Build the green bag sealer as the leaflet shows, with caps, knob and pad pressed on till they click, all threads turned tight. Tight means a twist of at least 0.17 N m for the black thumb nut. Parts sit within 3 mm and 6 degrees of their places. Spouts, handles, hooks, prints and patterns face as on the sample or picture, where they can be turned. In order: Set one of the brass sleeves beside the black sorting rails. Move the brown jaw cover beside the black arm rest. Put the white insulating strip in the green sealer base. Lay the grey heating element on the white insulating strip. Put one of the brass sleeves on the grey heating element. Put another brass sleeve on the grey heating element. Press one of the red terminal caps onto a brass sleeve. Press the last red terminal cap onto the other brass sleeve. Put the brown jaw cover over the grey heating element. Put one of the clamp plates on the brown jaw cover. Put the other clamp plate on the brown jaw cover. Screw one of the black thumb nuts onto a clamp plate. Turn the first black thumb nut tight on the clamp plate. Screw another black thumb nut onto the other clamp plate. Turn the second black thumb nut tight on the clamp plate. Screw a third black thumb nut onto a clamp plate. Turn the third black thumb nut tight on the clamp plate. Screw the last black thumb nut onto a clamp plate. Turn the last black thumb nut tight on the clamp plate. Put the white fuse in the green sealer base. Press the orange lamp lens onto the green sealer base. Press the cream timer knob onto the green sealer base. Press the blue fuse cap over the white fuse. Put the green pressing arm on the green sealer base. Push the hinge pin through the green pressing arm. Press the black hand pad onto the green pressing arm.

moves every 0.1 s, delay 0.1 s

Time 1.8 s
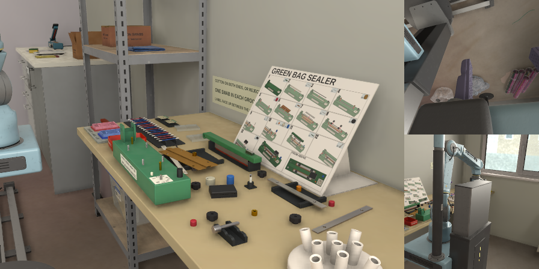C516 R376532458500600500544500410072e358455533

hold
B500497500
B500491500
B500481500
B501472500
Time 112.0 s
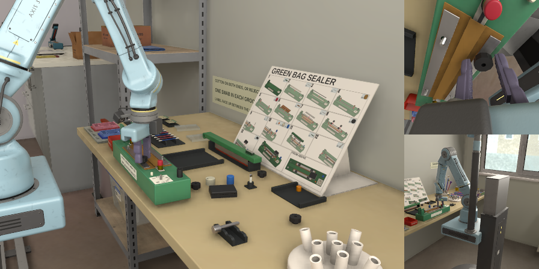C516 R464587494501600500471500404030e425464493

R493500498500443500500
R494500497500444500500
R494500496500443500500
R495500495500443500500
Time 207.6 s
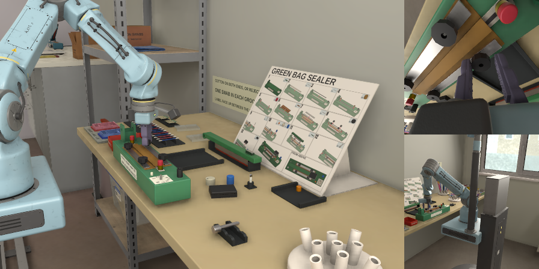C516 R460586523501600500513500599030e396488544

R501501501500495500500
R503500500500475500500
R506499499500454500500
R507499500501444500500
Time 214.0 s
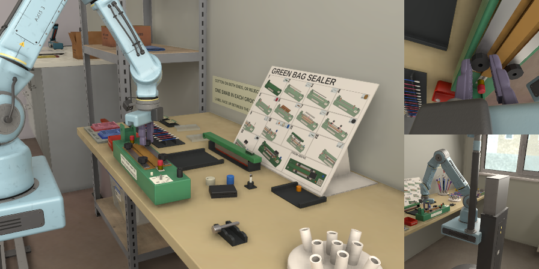C516 R462587528501600500441501419023e417469514

R503500496500556500500
R502500495500556500500
R501500495500556500500
R500500495500555500500
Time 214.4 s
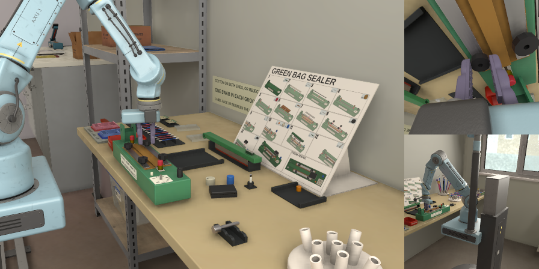C516 R463587526501600500400501492023e411472522

R499500495500556500500
R498500495500556500500
R497500496500556500500
R496500497500556500500
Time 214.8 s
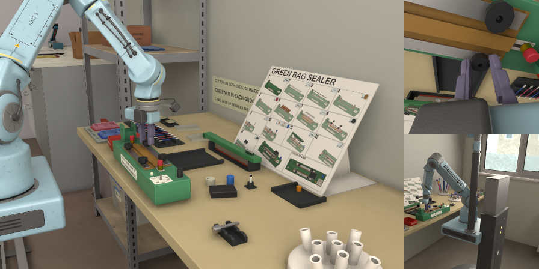C516 R463587524501600500421501562023e405477531

R495500497500552500500
R497500499500532500500
R499500500500511500500
R500500500
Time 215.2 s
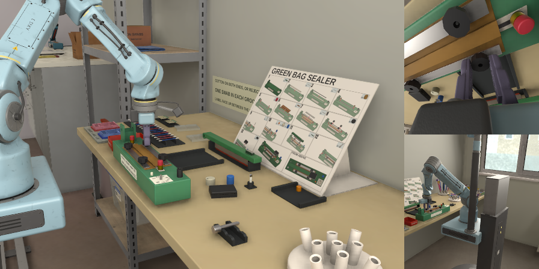C516 R461587523501600500481500598023e399484539

hold
R500500500500500500510
R500500500500500500507
hold
hold
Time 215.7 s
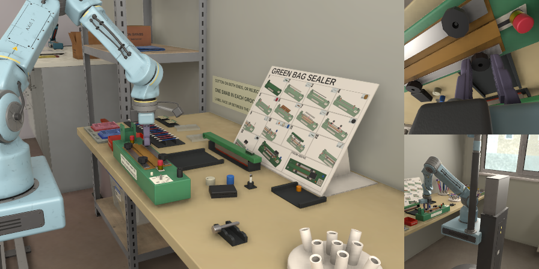C516 R461587523501600500483500598029e399484540

R500500500500495500500
R503500500500474500500
R506500500500453501500
R506500502500443501500
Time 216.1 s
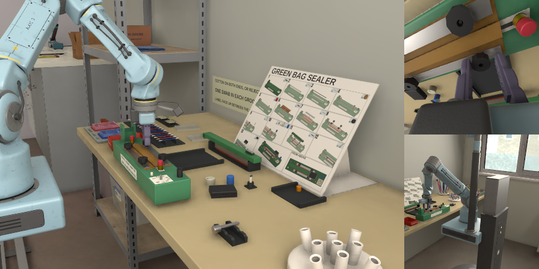C516 R462587523501600500467501594030e401483538

R505500504500442500500
R503500506500442500500
R502500507500443500500
R501500507500442500500
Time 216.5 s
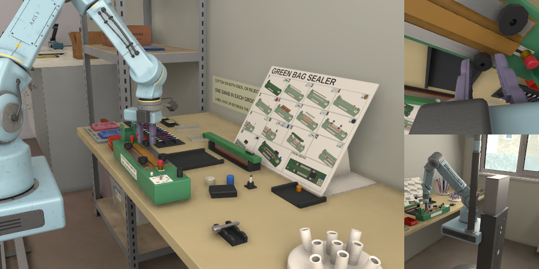C516 R464587524501600500411501546030e408476528

R499500507500443501500
R498500507500443501500
R496499506500443500500
R495500505500443500500
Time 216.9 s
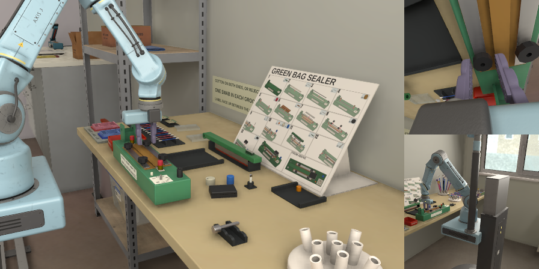C516 R464587528500600500413500450030e414471519

R494500504500443500500
R493500502500443500500
R492500501500444500500
R493500499500443500500
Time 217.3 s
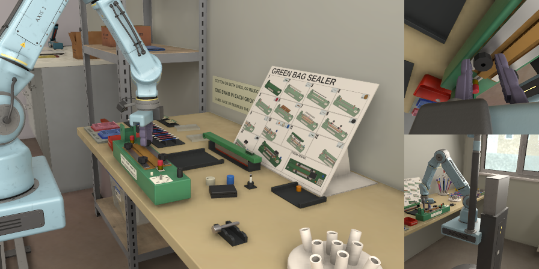C516 R462587530501600500472500404030e418469511

R494500497500443500500
R494500496500443500500
R495500496500444500500
R496500494500444500500
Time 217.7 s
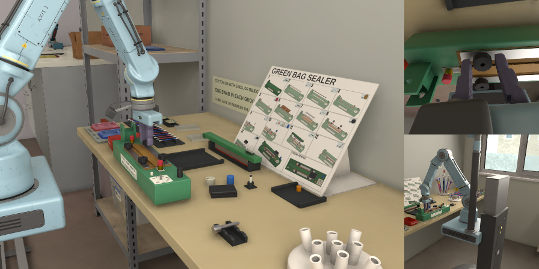C516 R458587529501600500565499424030e423467504

R497500492500443500500
R499500493500443500500
R501500493500443500500
R502500493500443500500
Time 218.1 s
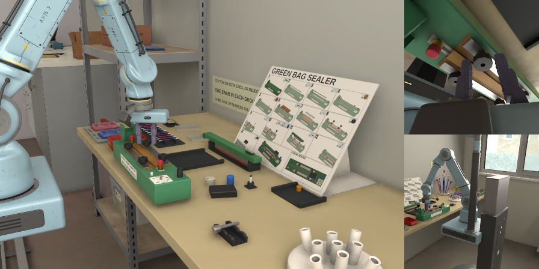C516 R457587526501600500600499501030e428466496

R503500493500443500500e511501485
R504500495500443500500
R506500496500443500500
R507500497500443500500
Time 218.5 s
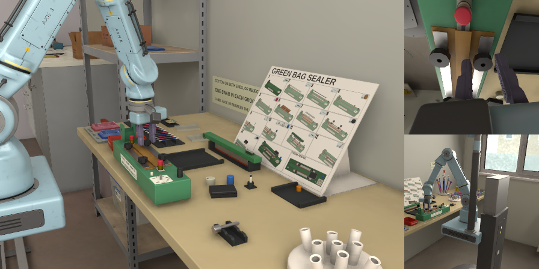C516 R458587523501600500563500577030e433466489

R507500499500446500500
R505500501500459500500
R503500502500474501470
R501500502500488500500
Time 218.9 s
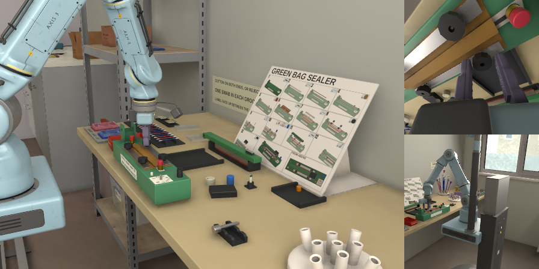C516 R461587522501600500491501600030e439469482

R500500500500496500500
R500500500
hold
hold
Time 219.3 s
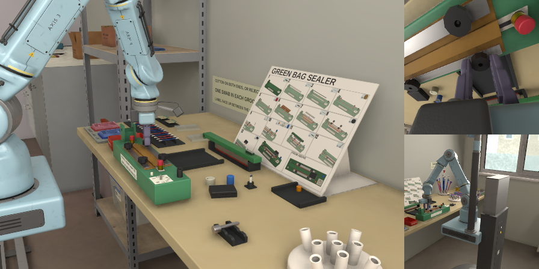C516 R461587523501600500479500598023e440469481

R499500499500505500500
R497500500500524500500
R495501500500544500500
R494501501500553500500
